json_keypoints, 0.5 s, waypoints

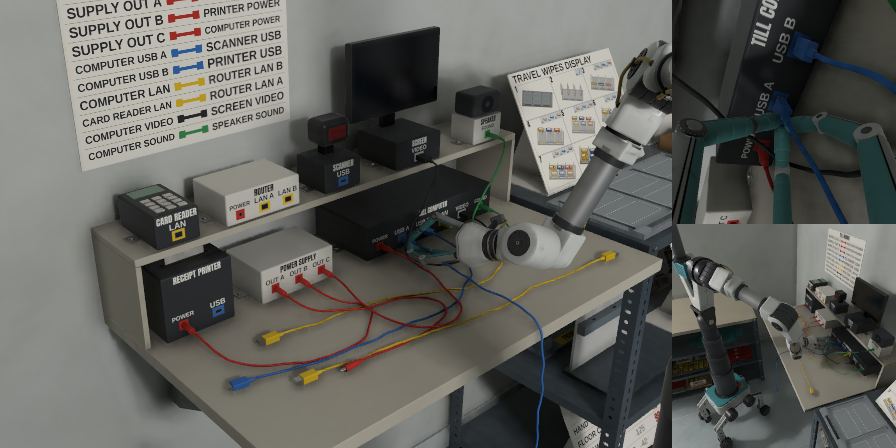R 531 -577 878, 87 -38 -32, -21 30 -93, 2, tips 0 -10 199, 4 6 198, -5 1 198. Base. Camera 107 860 1621, 35 -84 -42, -93 -38 -1
{"arm": {"points": [427.2, -531.0, 916.3, 533.5, -580.1, 887.8, 528.9, -573.4, 867.4], "thumb": [0.0, -10.1, 199.3], "index": [3.9, 5.5, 197.8], "middle": [-5.2, 0.7, 198.4]}, "base": [0.0, 0.0, 0.000]}

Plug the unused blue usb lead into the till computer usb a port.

{"arm": {"points": [428.8, -532.5, 916.7, 534.9, -581.5, 888.0, 530.6, -575.3, 868.8], "thumb": [0.0, -1.5, 196.5], "index": [-7.2, -13.5, 190.3], "middle": [-3.3, 1.6, 197.4]}, "base": [0.1, 0.1, 0.000]}
